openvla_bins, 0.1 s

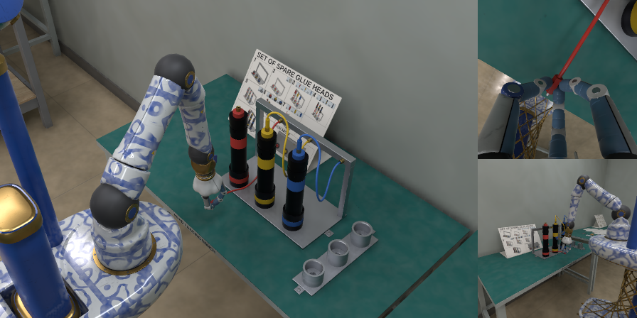R -87 140 1807, 8 64 76, 76 46 -47, 8, tips 0 -17 147, 9 6 145, -5 6 146. Base. Camera 2132, 0 -73 -68

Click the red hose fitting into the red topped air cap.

132 110 122 142 132 119 0 128 128 128 128 128 128 128 128 128 128 128 128
